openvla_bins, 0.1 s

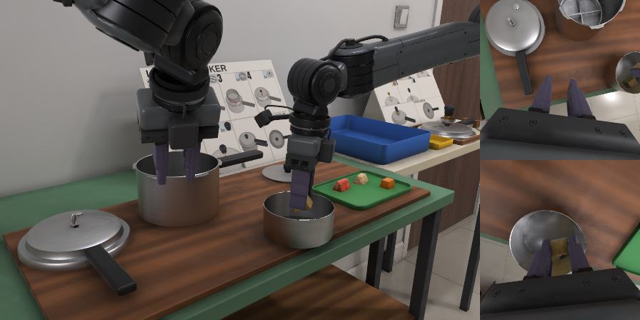R 109 68 765, -6 94 33, 35 -29 89, 30. L -89 14 589, -14 73 67, 95 -9 29, 28. Base. Camera 1172, 1 -95 -31

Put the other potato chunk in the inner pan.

129 134 130 128 128 128 69 128 128 128 128 128 128 77 128 128 128
